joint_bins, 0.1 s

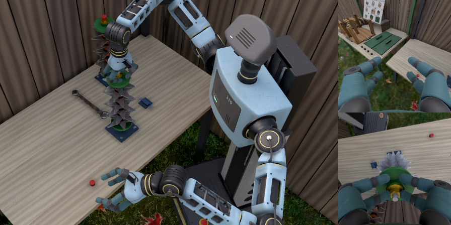R joints -32 131 47 106 124 -87 23, 435 -243 352, 0 0 -100, 95 32 0, 15, tips 19 -16 109, 19 15 109, -19 17 109, -19 -16 109. L joints 69 63 -47 110 71 -58 109, 605 217 399, 78 -38 -50, -44 -90 0, 54, tips 19 35 131, 19 -35 131, -19 -35 131, -19 35 131. Torso joints 628. Base. Camera 656 730 1429, -25 -56 -79, -94 34 5

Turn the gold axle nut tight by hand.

130 132 122 125 132 131 167 35 128 128 128 128 128 128 128 128 128 128 128 128 128 128 128 128 128 128 128 123 128 128 128 128 128 128 128 128 128 128 128 128 128 128 128 128
